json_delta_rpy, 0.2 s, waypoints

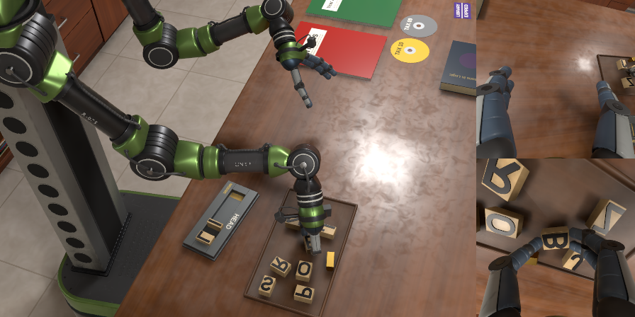R 660 -216 32, 0 0 -100, -36 93 0, 40, tips 0 -29 145, 12 28 146, -12 28 146. L 621 188 165, 67 -28 -68, -27 -96 13, 126, tips 0 75 145, 12 -74 147, -12 -74 147. Base. Camera 783 -1061 1359, -21 62 -76, 97 22 -9

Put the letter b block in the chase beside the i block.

{"right": {"position": {"x": 0.1, "y": 0.7, "z": 4.7}, "grip": 0.18, "thumb": {"thumb_x": 0.0, "thumb_y": 11.0, "thumb_z": -2.9}, "index": {"index_x": 0.0, "index_y": -9.1, "index_z": -2.0}, "middle": {"middle_x": 0.0, "middle_y": -9.0, "middle_z": -2.0}}, "left": {"position": {"x": -0.1, "y": 0.0, "z": 0.1}}, "base": {"forward": 0.1, "left": 0.0, "turn_left": 0.0}}
